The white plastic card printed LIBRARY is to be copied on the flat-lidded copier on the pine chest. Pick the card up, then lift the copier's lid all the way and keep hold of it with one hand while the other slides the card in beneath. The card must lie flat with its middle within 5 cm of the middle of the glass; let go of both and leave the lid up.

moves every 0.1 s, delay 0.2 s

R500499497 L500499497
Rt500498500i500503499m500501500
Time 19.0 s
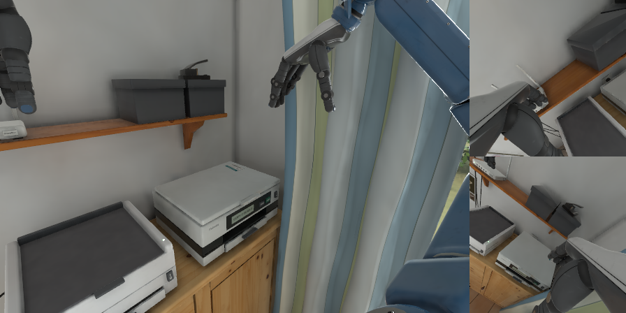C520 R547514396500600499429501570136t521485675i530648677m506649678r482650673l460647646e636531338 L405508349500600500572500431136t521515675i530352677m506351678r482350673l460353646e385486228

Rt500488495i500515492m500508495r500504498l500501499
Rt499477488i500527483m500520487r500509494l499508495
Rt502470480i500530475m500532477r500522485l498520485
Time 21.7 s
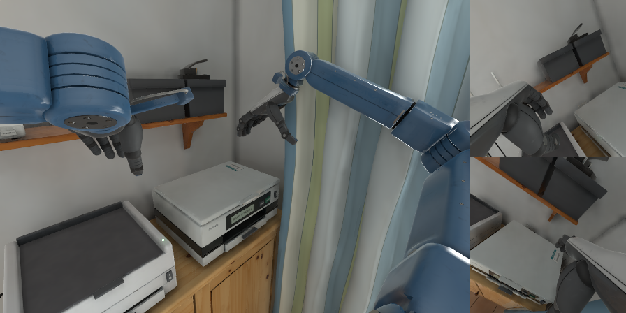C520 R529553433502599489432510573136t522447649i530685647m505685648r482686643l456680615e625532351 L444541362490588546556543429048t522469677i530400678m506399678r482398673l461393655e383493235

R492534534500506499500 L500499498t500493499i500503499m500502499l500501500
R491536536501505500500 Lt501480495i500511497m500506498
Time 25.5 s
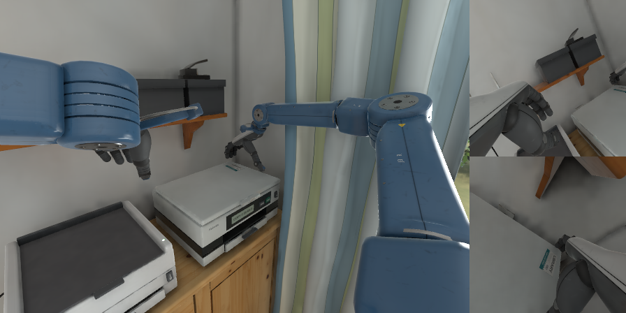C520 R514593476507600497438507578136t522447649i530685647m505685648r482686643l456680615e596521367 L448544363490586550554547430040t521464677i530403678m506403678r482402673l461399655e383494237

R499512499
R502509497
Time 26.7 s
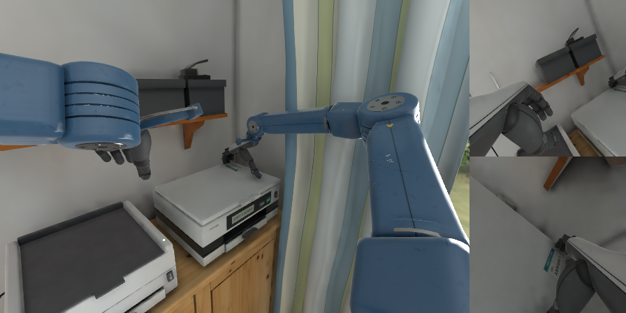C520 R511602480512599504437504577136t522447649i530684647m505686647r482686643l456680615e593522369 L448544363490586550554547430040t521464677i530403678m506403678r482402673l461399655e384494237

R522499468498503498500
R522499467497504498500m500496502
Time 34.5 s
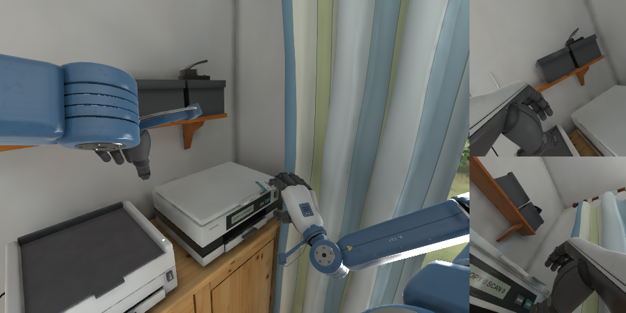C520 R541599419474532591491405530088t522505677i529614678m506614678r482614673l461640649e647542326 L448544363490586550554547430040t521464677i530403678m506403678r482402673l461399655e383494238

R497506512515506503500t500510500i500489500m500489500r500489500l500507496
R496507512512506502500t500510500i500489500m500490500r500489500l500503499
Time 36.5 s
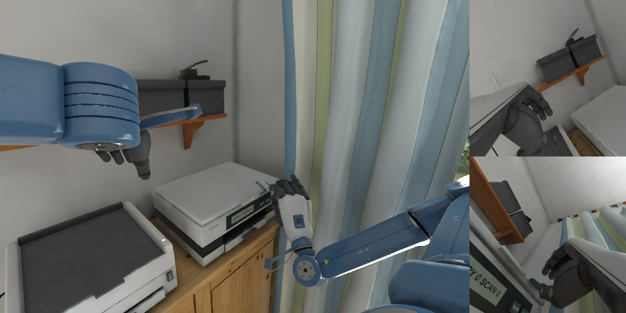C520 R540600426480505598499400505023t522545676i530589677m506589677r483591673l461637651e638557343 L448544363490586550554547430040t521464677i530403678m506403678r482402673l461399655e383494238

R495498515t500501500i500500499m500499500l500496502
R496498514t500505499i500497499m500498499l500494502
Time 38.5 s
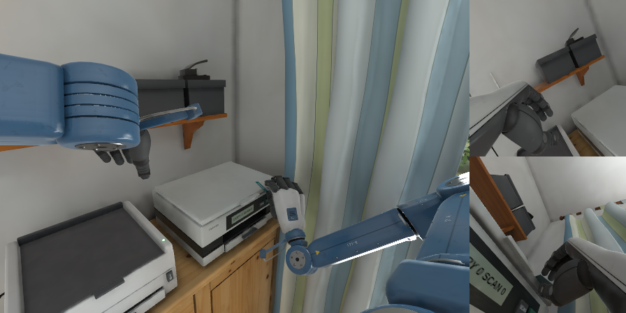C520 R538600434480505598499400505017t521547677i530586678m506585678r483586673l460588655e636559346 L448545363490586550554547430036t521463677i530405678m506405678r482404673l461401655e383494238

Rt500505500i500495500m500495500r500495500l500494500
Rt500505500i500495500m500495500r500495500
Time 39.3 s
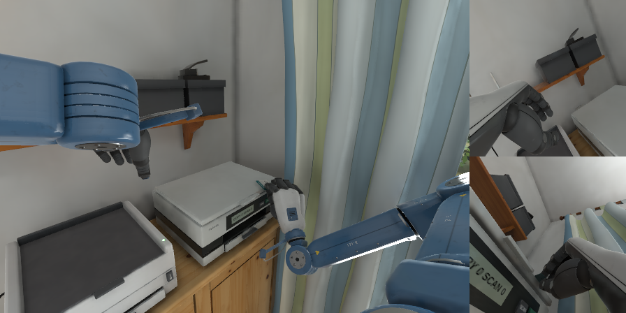C520 R538600434480505598499400505000t522557677i530576678m506575679r483574673l461576655e636559346 L448545363490586550554547430036t521462677i530405678m506405678r482404673l461401655e383494238

R514484473499497500500i499491497r500499500 L538528510513506501500e514517534
R524481470497494499500m501494497l500499500 L542529513515506500500e516523540
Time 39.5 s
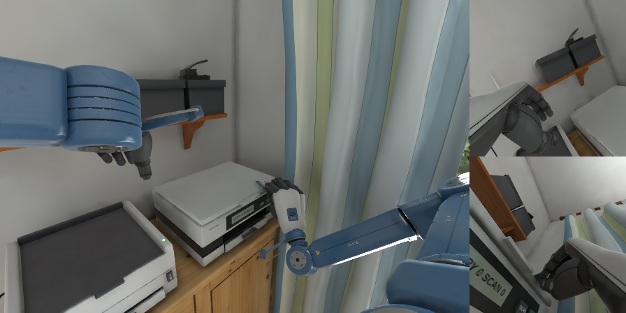C520 R538600434480505598499400505000t522558676i530577678m505575678r483572673l461575655e636558346 L448545363490586551554547430036t521462677i530405678m506405678r482404673l461401655e384494239

R533479468496491499500 L544529515517506499500e519528544
R537479467496490499500 L544528517517506499500e522532545
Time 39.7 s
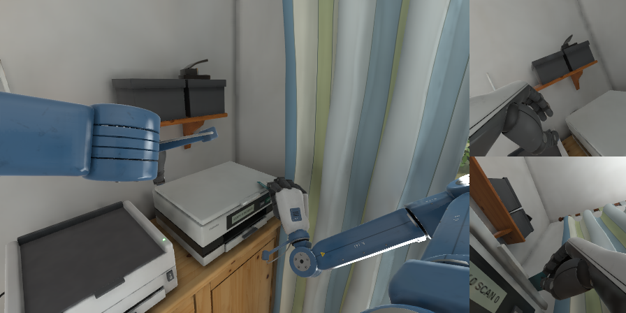C520 R539597430480506598499400505000t522559676i529577678m505575678r483572673l461574655e640555342 L455550366491582557551553432036t521462677i530405678m506405678r482404673l461401655e387497244

R532482471497491499500 L541526519516506499500e523535544
R524486477497492499500 L537525521516506500500e516551545
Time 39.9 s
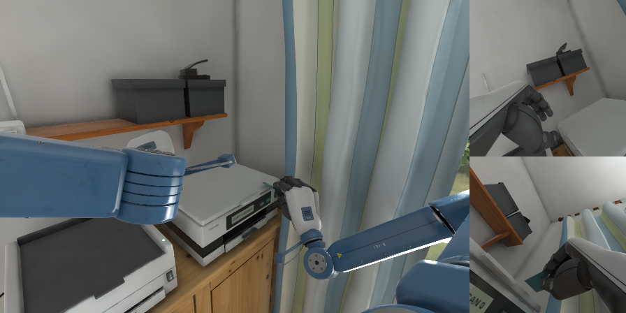C520 R546593422474509596498400509000t522559676i529577678m506575678r483571673l461574655e645547331 L465557371495573568547562437036t521462677i530405678m506405678r482404673l461401655e390502252

R513491487498495499500 L534526524516507501500e509570545
L533528527515507503500e508583543
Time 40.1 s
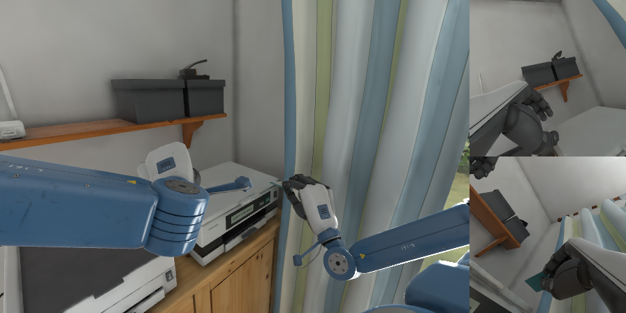C520 R551590418469511594497401511000t522559676i529577678m506575678r483571673l461574655e649538320 L472561374497567574545567441036t521462677i530405678m506405678r482404673l461401655e394508261

L534531527514508506500e511586537
L535533526514508508500e513586530
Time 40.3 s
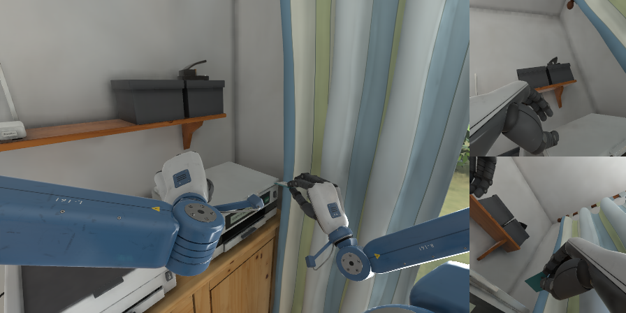C520 R555587414464514592495401513000t522559676i529577678m506575678r483571673l461574655e649533315 L481566382500557582541575448036t521462677i530405678m506405678r482404673l461401655e395520271

L535536522513509510500e514581522
R502498495 L535538517511510512500e513578515
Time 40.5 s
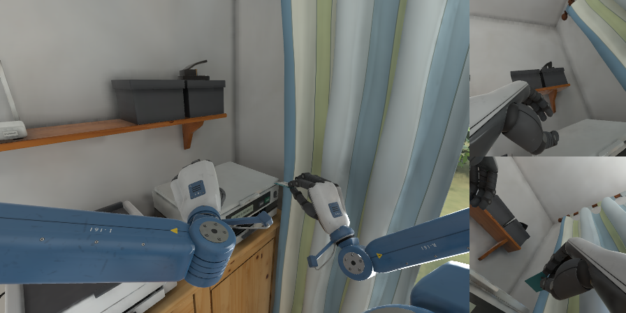C520 R555588414464514592495401513000t522559676i529577678m506575678r483571673l461574655e650533314 L489572388502550587535581453036t521462677i530405678m506405678r482404673l461401655e397537278

L533540513509510514500e510578507
L529542511508511514500e510574502
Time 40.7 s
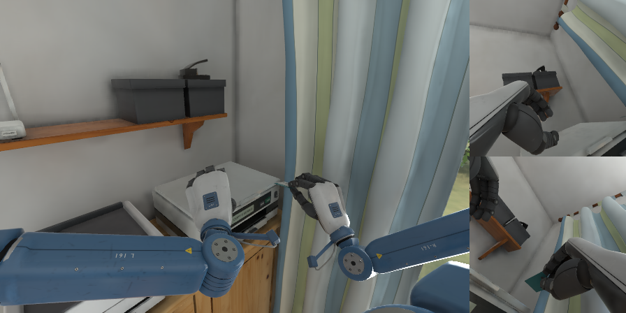C520 R556588414464514592495401513000t522559676i529577678m506575678r483571673l461574655e651533313 L496579393504543590526587458036t521462677i530405678m506405678r482404673l461401655e401552281

L523540510506510512500e509565498
L518535509504508510500e510557496
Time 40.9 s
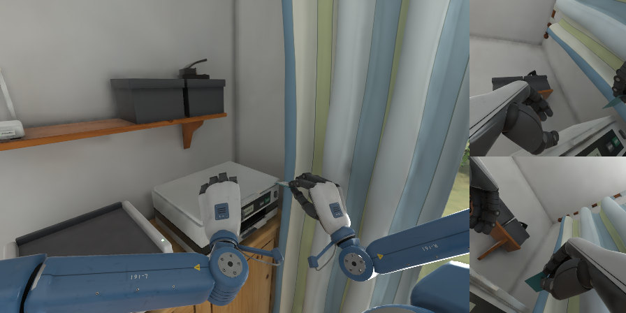C520 R556588413464514592495401513000t522559676i529577678m506575678r483571673l461574655e650533313 L503587396506538592514591461036t521462677i530405678m506405678r482404673l461401655e402567283

R499499499 L511522505502506506500e507539496
L504510501e503520497
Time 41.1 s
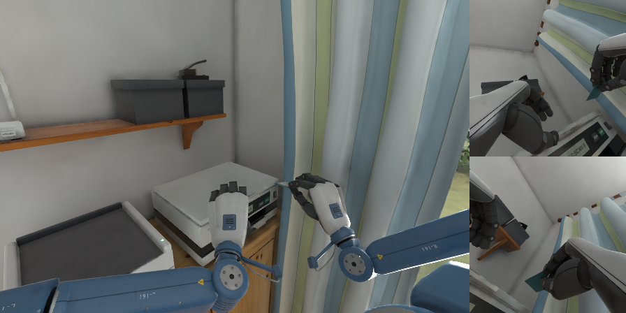C520 R556588413464514592495401513000t522559676i529577678m506575678r483571673l461574655e650533313 L507594399508536593505593464036t521462677i530405678m506405678r482404673l461401655e403580283

L500500498
L500498497
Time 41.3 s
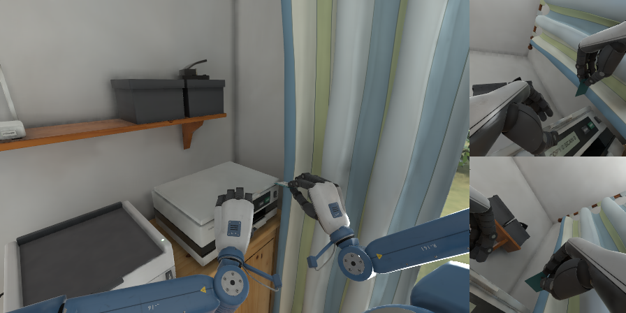C520 R555587413464514592495401513000t522559676i529577678m506575678r483571673l461574655e650533313 L512601401510535593496594465036t521462677i530405678m506405678r482404673l461401655e405588282

L500498497501500500500
R500498498
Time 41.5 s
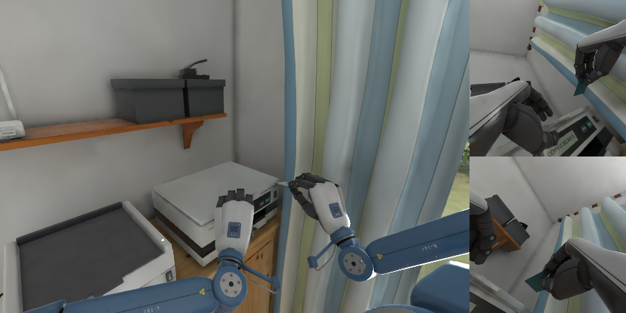C520 R556588413464514592495401513000t522559676i529577678m506575678r483571673l461574655e650533313 L512602401511535593496594465036t521462677i530405678m506405678r482404673l461401655e405590281

L500499501t500497500i500503500m500502500r500502500l500503500
L501499509t500495499i500503499m500501500r500503500e509513501
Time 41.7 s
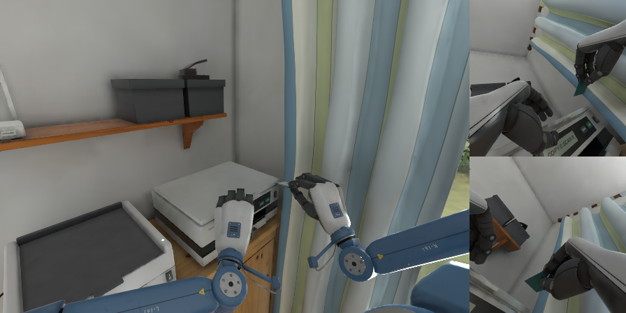C520 R556587413464514592495401513000t522559676i529577678m506575678r483571673l461574655e650533313 L512602401511534593496594466036t521462677i530405678m506405678r482404673l461401655e405590282

L501499516t500499500i500502500r499500500l500501500e513523500
L501500519t500499500m500501500r500501500l500501500e515527499
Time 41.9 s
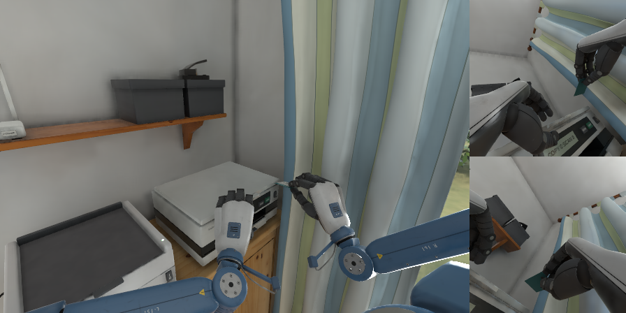C520 R556587413464514592495401513000t522559676i529577678m506575678r483571673l461574655e650533313 L512602402511534593496594466035t521462677i530406678m506406678r482405673l461402655e405590282

L501498519e517527499
L502499518e518526499
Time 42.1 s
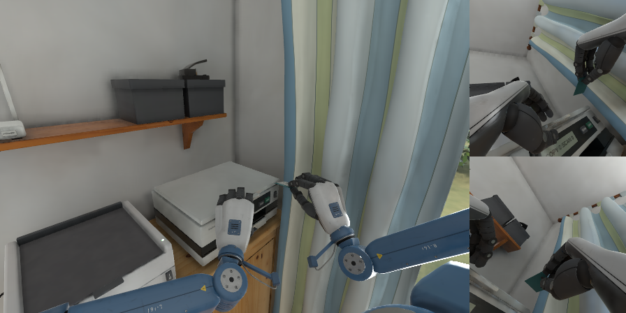C520 R556587414464514592495401513000t522559676i529577678m506575678r483571673l461574655e650533313 L512602404511534593496594466030t521459677i530408678m506406678r482406673l461403655e407594282

L501499515m500501500e517523499
L500499507e512514500
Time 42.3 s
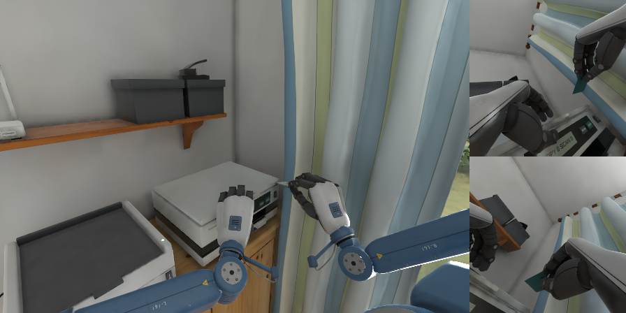C520 R556587413464514592495401513000t522559676i529577678m506575678r483571673l461574655e650533313 L512602408511535593496594466031t521459677i530408678m506407678r482406673l460403655e409599281

Rt502514495i500490496
hold
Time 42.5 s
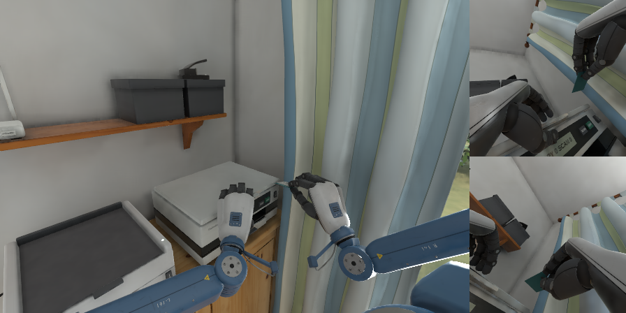C520 R556587413464514592495401513000t522559676i529577678m506575678r483571673l461574655e650533313 L513602413511535593495594465030t521459677i530408678m506407678r482407672l460404655e412604281

hold
hold
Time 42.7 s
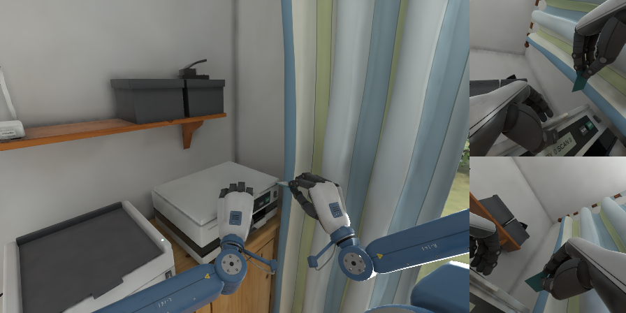C520 R555587413464514592495401513000t522559676i530577678m506575678r483571673l461574655e650533313 L513602414511534593495594466030t521459677i530408678m506408678r482407672l460404655e412605280

Lt500499500i500502500l500501500
Lt500495500i500505500m500504500r500504500l500505500
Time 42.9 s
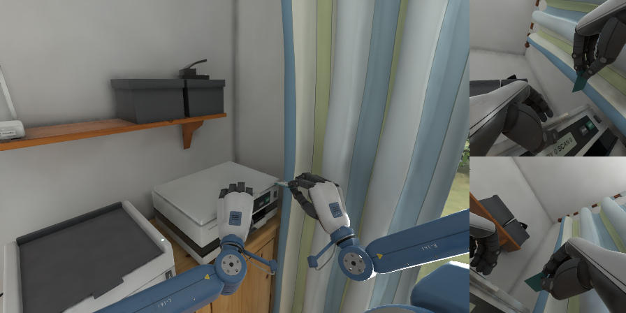C520 R555587413464514592495401513000t522559676i530576678m506575678r483571673l461574655e650533313 L513602414511534593496594466030t521459677i530408678m506408678r482407672l460404655e412605281

Lt500495500i500506500m500505500r500505500
Lt500495500i500506500m500505500r500505500l501506500
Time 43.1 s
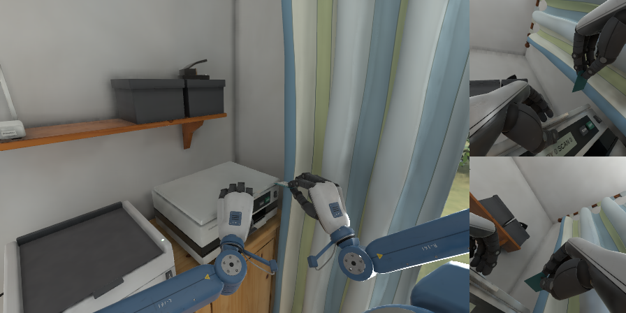C520 R556587413464514592495401513000t522559676i530576678m506575678r483571673l461574655e650533313 L513602414511534593496594466028t522458677i530409678m506408678r482407672l460405655e413605281

Lt500495500i500506500m500499500r500505500l501505500
Lt500495500i500506500m500499500r500505500l500505500
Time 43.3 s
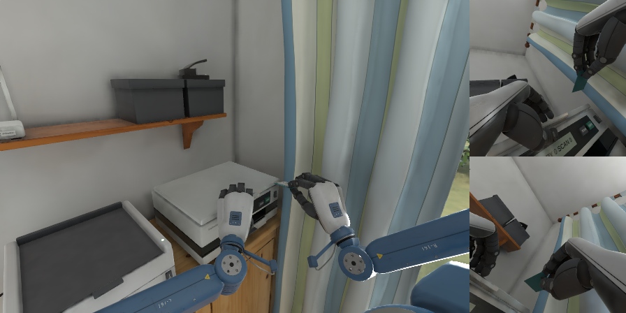C520 R556587413464514592495401513000t522559676i530576678m506575678r483571673l461574655e650533313 L513602414511534593496594466021t522455677i530413678m506411678r482411673l460409655e412605281

L500499498t500495500i500502500r500505500l500505500
Lt500495500i500501499r500499500l500505500
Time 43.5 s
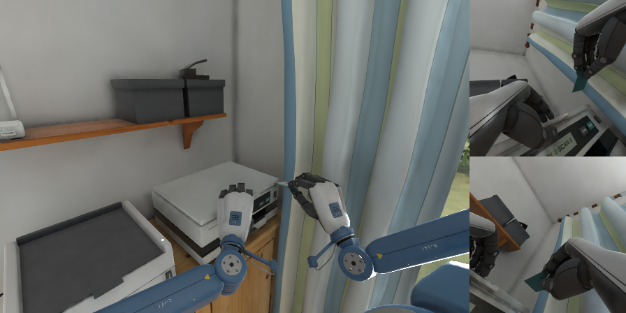C520 R556587413464514592495401513000t522559676i530576678m506575678r483571673l461574655e650533313 L513602414511534593496594466017t522452677i530416679m506410678r482413673l461412655e412605281

Lt500495500l500505500
Lt499495500l500505500
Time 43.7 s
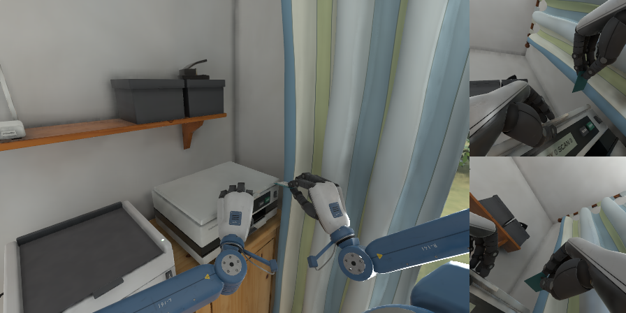C520 R556587413464514592495401513000t522559676i530576678m506575678r483571673l461574655e650533313 L513602414511534593496594466014t522449677i530416679m506410678r482415673l461415655e413605281

Lt499495500l500505500
Lt500499499i500503499m500501499r500501500l500498500
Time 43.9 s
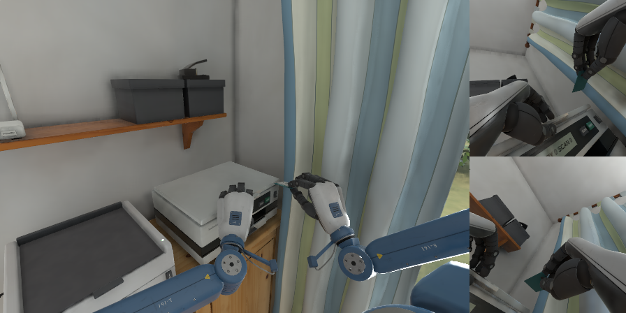C520 R556587413464514592495401513000t522559676i530576678m506575678r483571673l461574655e650533313 L513602414511534593496594466011t522446677i530415679m506410678r482413673l461418655e413605281

Lt501491496i500507498m500503499r500502499l500496500
Lt502483493i499511496m500505498r500503499
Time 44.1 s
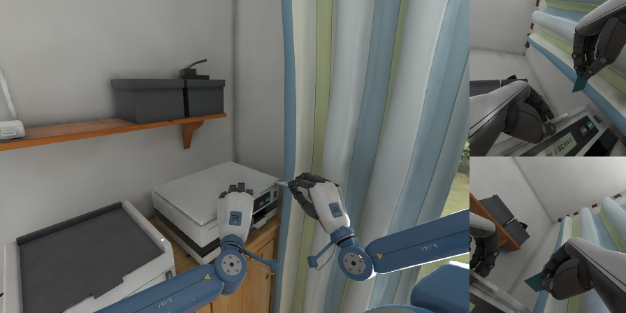C520 R556587413464514592495401513000t522559676i530576678m506575678r483571673l461574655e650533313 L513602414511534593496594466010t521444677i530415679m506410678r482413673l460421655e413605281

Lt502478492i499513496m500506498r500503499
Lt502480492
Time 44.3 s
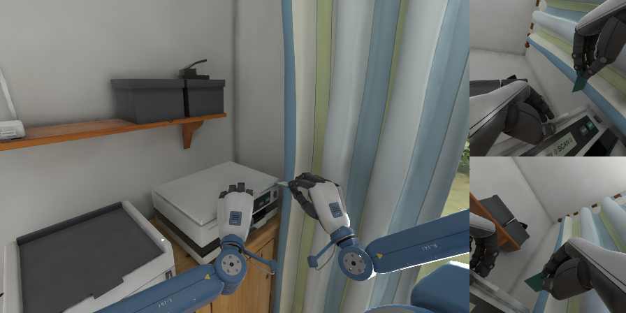C520 R556587413464514592495401513000t522559676i530576678m506575678r483571673l461574655e650533313 L513602414511534593496594466009t522444676i530416678m506411678r482413673l461418655e413605281

L500498497
L500491497498500498500e505503501
L499480498497500497500e504501501
